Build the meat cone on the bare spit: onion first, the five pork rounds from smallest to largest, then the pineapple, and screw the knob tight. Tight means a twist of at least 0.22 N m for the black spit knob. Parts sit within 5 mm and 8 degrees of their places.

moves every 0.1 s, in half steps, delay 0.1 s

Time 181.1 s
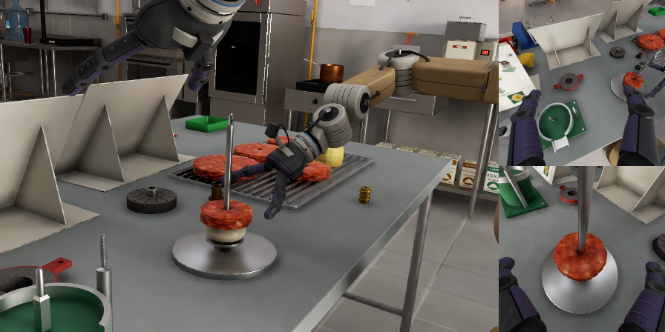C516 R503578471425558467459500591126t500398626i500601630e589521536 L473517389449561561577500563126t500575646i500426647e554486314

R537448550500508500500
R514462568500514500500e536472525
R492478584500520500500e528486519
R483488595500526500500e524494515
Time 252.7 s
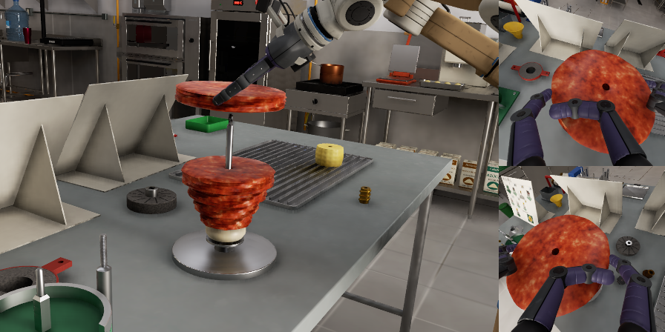C516 R501526481422561485497521598004t500529605i500549648e591487533 L497525455429561536531480593008t500471605i500447647e578487385

R505516486 L508516509
R504520488 L508520509
R504520488 L507522510
R504522488 L507524510
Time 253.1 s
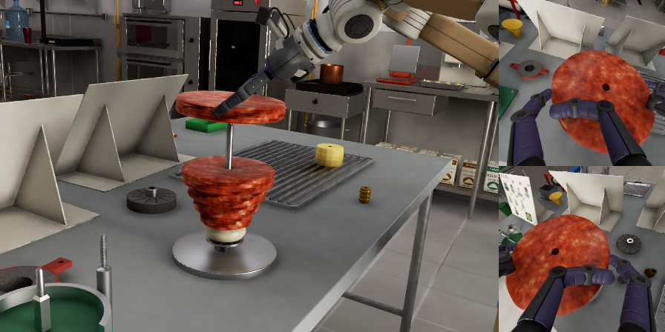C516 R501531481422561485496520598003t500529605i500549648e590489534 L497530455429561536531480593008t500472605i500447648e577489384

R504522488 L507526510
R505526486 L507528510
R505528486 L508530509
R502530487 L508532509
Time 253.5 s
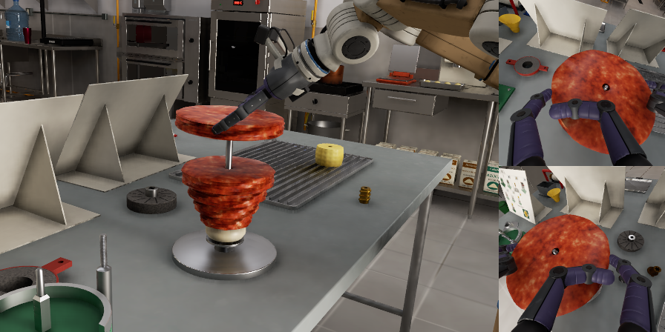C516 R501538481422561485497520598004t500529605i500549648e588492535 L497538455429561536531480593008t500471605i500447648e575493383

R504534488 L507534510
R504534488 L507534510
R504532488 L507532510
R505530486 L507532510
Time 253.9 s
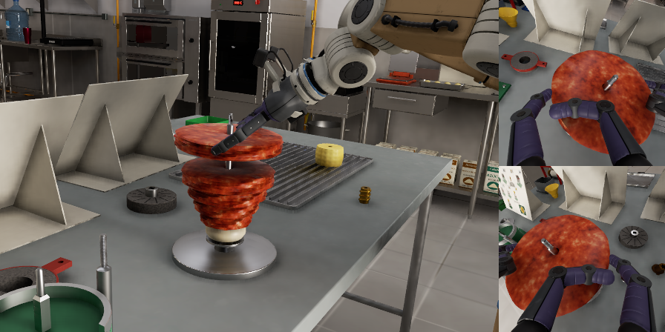C516 R501547481422561485497520598004t500529605i500549648e587497536 L497546455429561536531480593008t500471605i500447648e573498381

R502524487 L507526510
R502520487 L507520510
R505510486 L507510510
R506502489 L507504510
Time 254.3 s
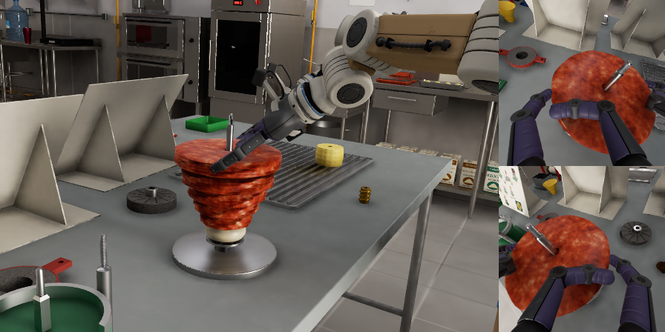C516 R501554481422561485497520598004t500529605i500549648e586501537 L497553455429561536531480593008t500472605i500447647e572502381

R504496495 L506498502
R505492504 L505494494
R508492516 L502492481
R508492526 L500492473
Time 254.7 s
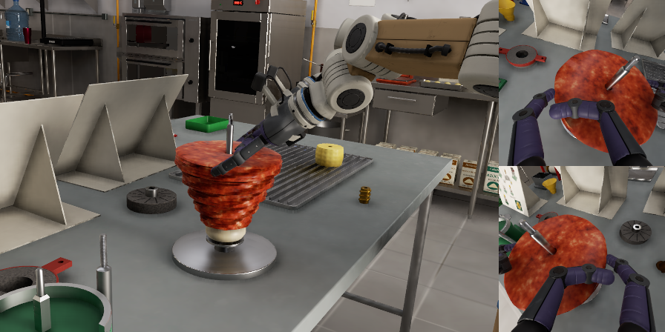C516 R501554483422561484496521598000t500529605i500542648e586502539 L497554453430561537531480593002t500471605i500453648e572502379

R509492532i500483497 L498492463
R508492539i500486497 L498492459
R508492536 L498492463i500507499
R505490526i500495499 L496492472i500504499
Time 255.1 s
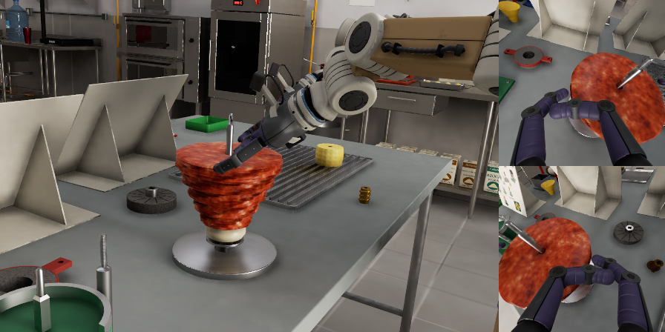C516 R503553490422560483495521598000t500529605i500522645e589502546 L496553446430560538532480593000t500472605i500472647e572502372

R504492515 L499494484
hold
L502496497
hold
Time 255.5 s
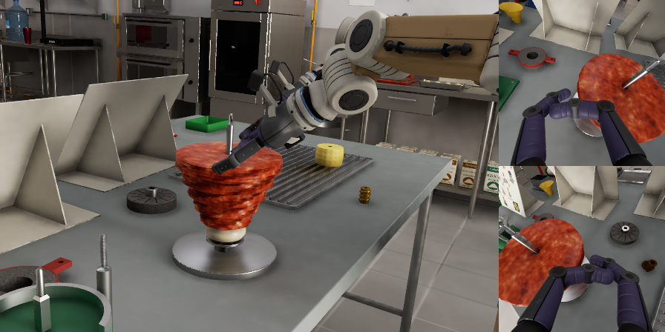C516 R503553493422560483495521598000t500528606i500521644e590502549 L495553443430560538532480593000t500471605i500475646e572502369

hold
hold
L504498498
hold
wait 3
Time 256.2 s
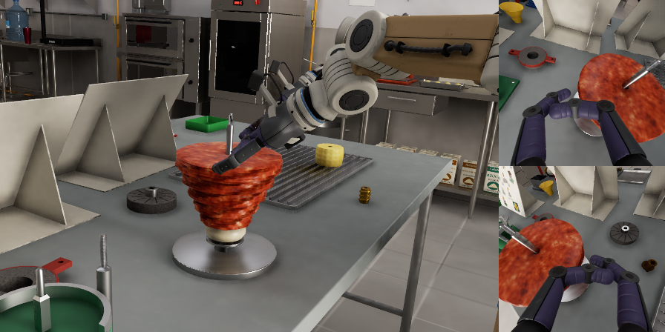C516 R503553493422560483495521598000t500528606i500521644e590502549 L495553443430560538532480593000t500471605i500475646e572502369

R510492500 L509490494
R519484504 L518482489
R534470508 L530470480
R544462511 L539462474
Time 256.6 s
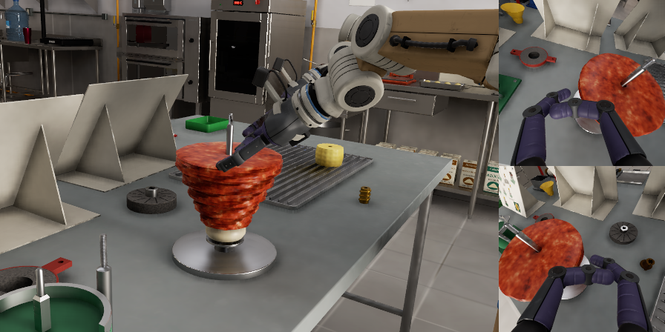C516 R506551494422560483495521598000t500528605i500521644e591501550 L498550441430560538532480593000t500472605i500475646e573501367

R549456512 L545458474
R549458512 L542458474
R537468510 L533468480
R524480505 L522480487
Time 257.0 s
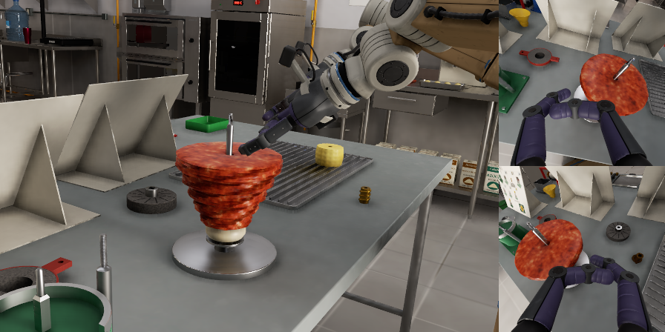C516 R515542497422560483495521598000t500528606i500521644e596496555 L506542436429560538532479593000t500471605i500475646e576495360

R512490501
hold
hold
R503496500 L504496498
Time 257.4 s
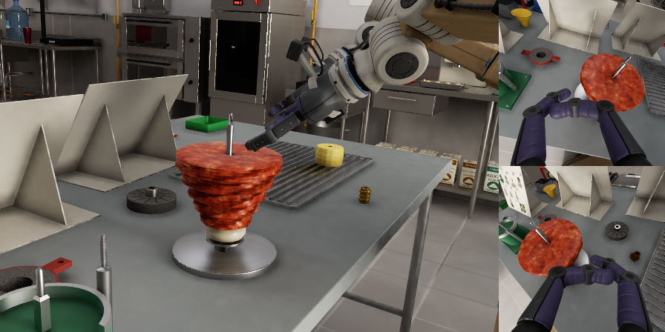C516 R517541497422560483495521598000t500528606i500521644e598494556 L508541435430560538532479593000t500472605i500475646e577494358

hold
Rt500494511i500505502
Rt500466537i500523506
Rt500428544i500537505
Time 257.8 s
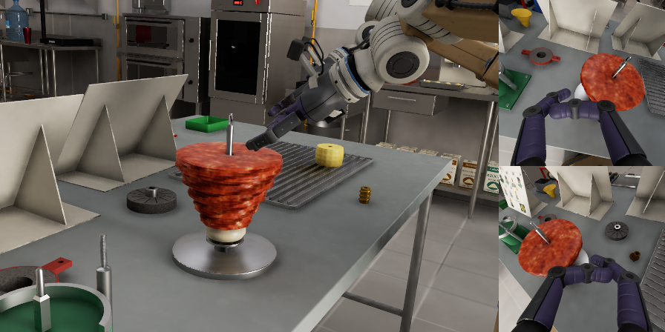C516 R517541497422560483495521598000t500525613i500524646e598494556 L508540435430560538532480593000t500471605i500475646e577493358

Rt500412526i500545500
Rt500436504i500533496
Rt500468495
Rt500487496i500506498
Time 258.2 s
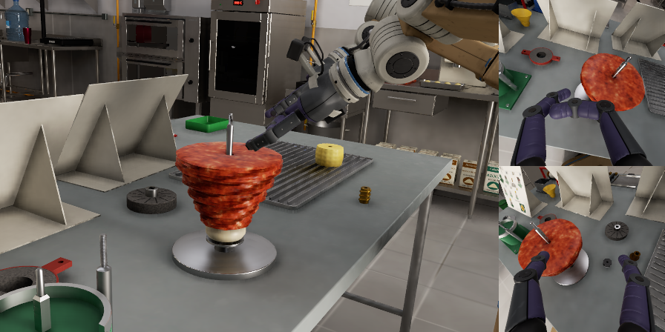C516 R517541497422560483495521598120t500434649i500571648e598494556 L508541435430560538532480593000t500471605i500475646e577493358

Rt500493498
Rt500497499
R502498501t500505500i500494500
R503500512500504500500t500512500i500488500 L501494498
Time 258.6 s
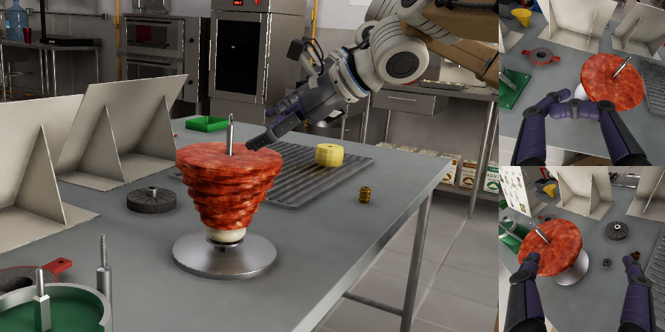C516 R517541497422560483495521598126t500426646i500574647e598494556 L508541435430560538532480593000t500472605i500475646e577493358

R502506531502510501500t500511499i500489499 L501488496
R498512559503516502500t500502500i500496501 L502480491500498500500
R497518583504522501500t500512502i500481503 L501474488497498500500
R499522597504526501500t500500499i500498500e518508526 L499464484496498499500
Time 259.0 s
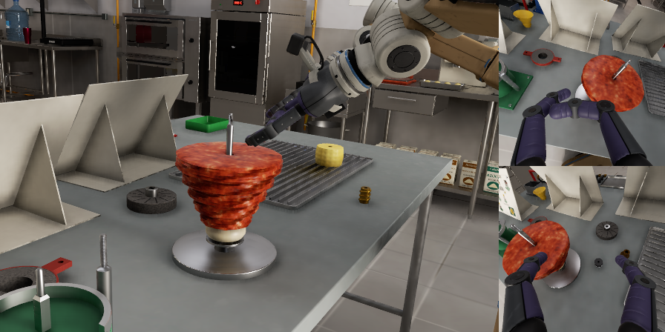C516 R516543507420560491504520598109t500436647i500562648e599495559 L508538433429561537531480593000t500471605i500475646e578493357

R503524602504528501500t500500499 L499456482496496499500
R509524602504528501500t500501500i500497499 L498452476496496502500
R513526605506530499500t500516502i500477500 L496450472494496501500
R516524605506530499500t500499499i500504499 L497452468494496501500
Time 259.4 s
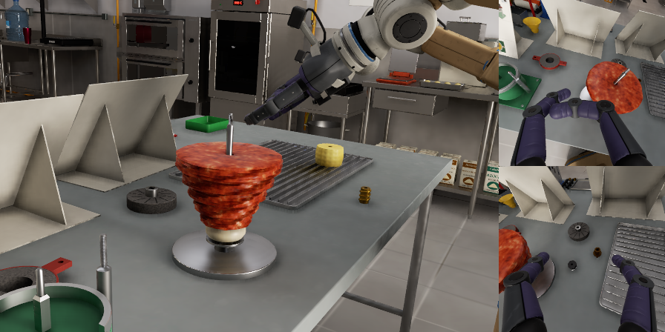C516 R517549530420560509524517596096t500442647i500554648e604498566 L507529429428561533529483594000t500472605i500475646e580488357

R519522602506530499500 L496454465494496501500
R525524599506528499500 L496460459494496501500
R533524600506528499500 L496466452496494499500
R538524596506530499500 L496472449496494499500
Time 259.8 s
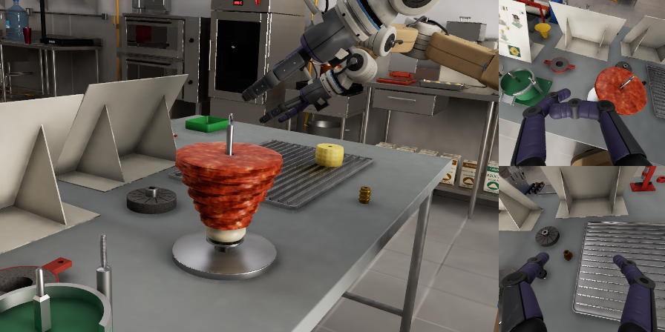C516 R521555554425560528544513589104t500439646i500559647e609502572 L505520421427563529526487596000t500471605i500475646e583483356

R541524596506530499500e520512517 L497478448494496501500
R542524597506530499500e520514517 L497484445494496501500
R542524597506528499500e520514517 L498490443496496499500
R545524594505528496500e521514516 L499494442496496499500
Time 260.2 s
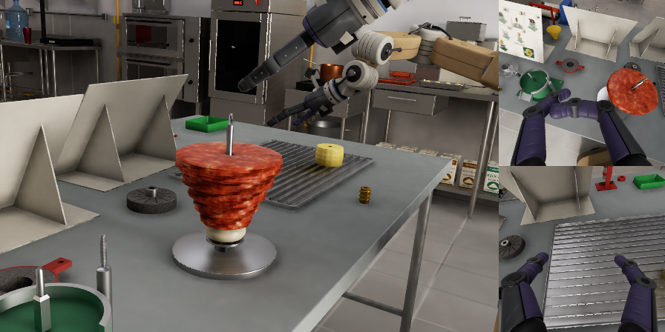C516 R530561576433559546562510578105t500439646i500560647e615506577 L504516410427564524523490597000t500472605i500475646e586481351

R549522592505530496500 L500496440494494501500
R557524588504530498500 L503498440494494501500
R563524583504528498500 L503498442496496499500
R567524581505528496500 L503498442494496498500
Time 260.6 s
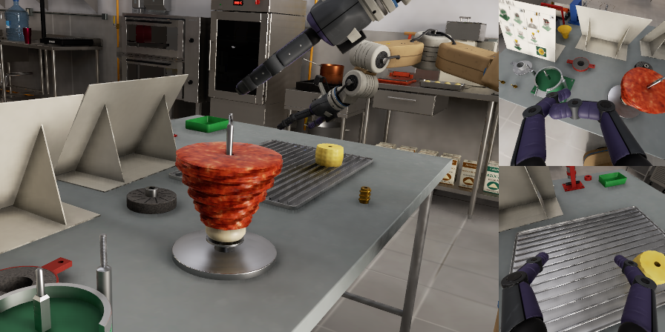C516 R541567596446559560578507563105t500439646i500560647e621509581 L504516397426564519520494598000t500471605i500475646e589482345

R568522579505528496500 L503498442494496501500
R570524580505530496500 L505498444494496501500
R569524577504528498500 L507498450496496499500
R570522573502528497500 L506498459496496499500
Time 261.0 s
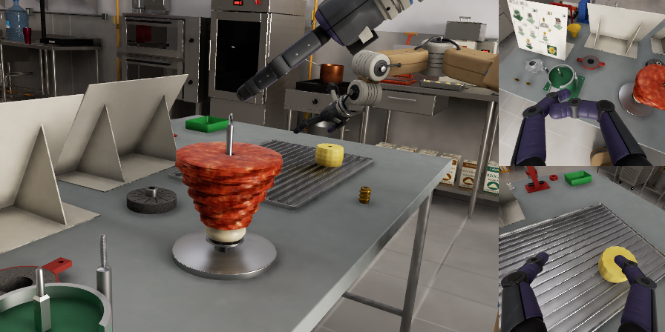C516 R557573615462558572589503545105t500439646i500560647e628514585 L504516385426565514517498599000t500471605i500475646e592483339

R567520563502526497500 L506498469
R554516545502520497500 L504498478
R534506525501512498500 L504498485500498500500
R517500510
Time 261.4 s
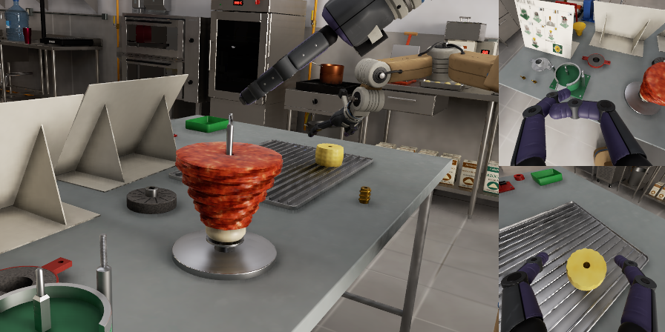C516 R569578627476558578596501529105t500439646i500560647e634517587 L505516379426566512516500599000t500472605i500475646e594484336

hold
R501496498503500500500 L502496497
hold
R502496497500500500500
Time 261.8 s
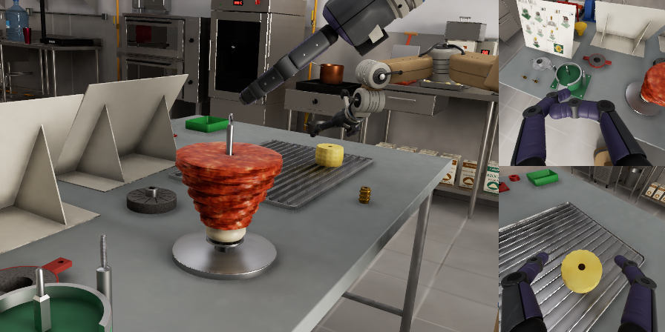C516 R570578628477557579596500528105t500439646i500560647e634517587 L505516379426566512515500599000t500471605i500475646e594484336

R502498497
R502506497
R501516498
R500528497
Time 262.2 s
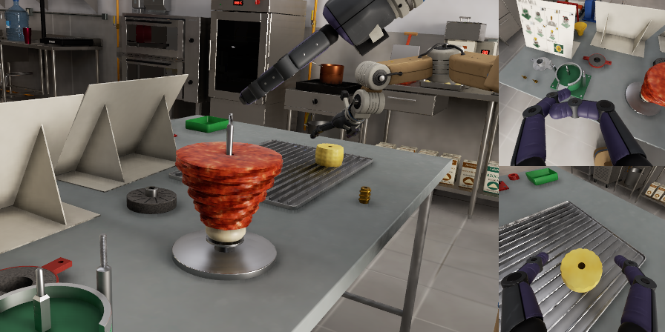C516 R571580628477557579596500528105t500439646i500560647e634517587 L505516379426566512515500599000t500472605i500475646e594484336

R502538497e484504498
R502544497
R501540498
R502530497
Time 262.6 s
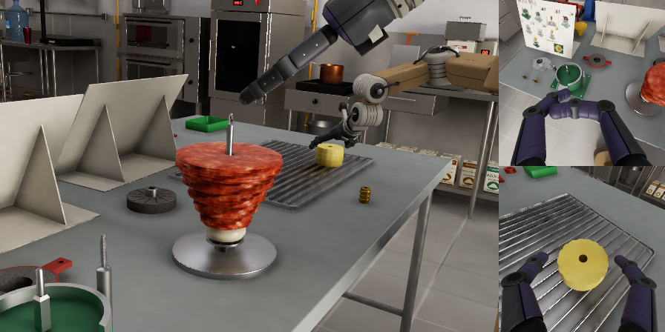C516 R570589628477557579596500528105t500439646i500560647e632519586 L505516379426566512515500599000t500471605i500475646e594484336

R502518497
hold
hold
R504496498
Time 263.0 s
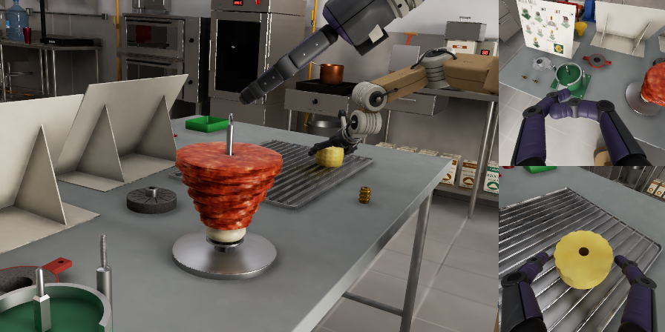C516 R570593628477557579596500528105t500439646i500560647e630520586 L505516379426566512515500599000t500472605i500475646e595484336

hold
Rt500508501i500494500
R501496498t500514501i500488500
Rt500512500i500488500
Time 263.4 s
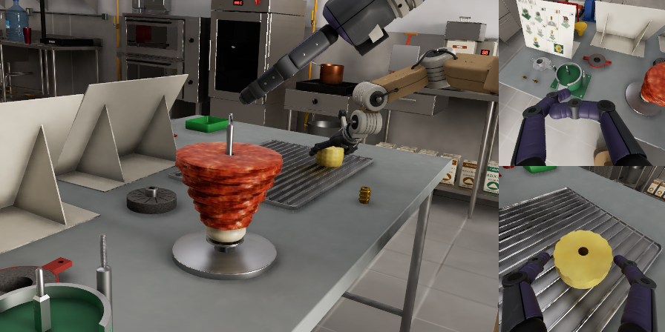C516 R570593628477557579596500528097t500443646i500557647e631520586 L505516379426566512515500599000t500471605i500475646e595484336

Ri500488500
Rt500500499i500501500
Rt500503501i500483500
Rt500517500i500465495
Rt500528497i500451488
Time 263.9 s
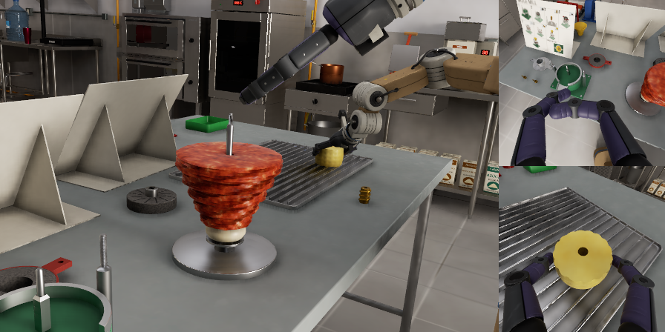C516 R570593628477557579596500528083t500450646i500550647e631520586 L505516379426566512515500599000t500471605i500475646e594484336

Rt500530496i500457489
Rt500537493i500453486
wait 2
Rt500535494i500452486
R504490498
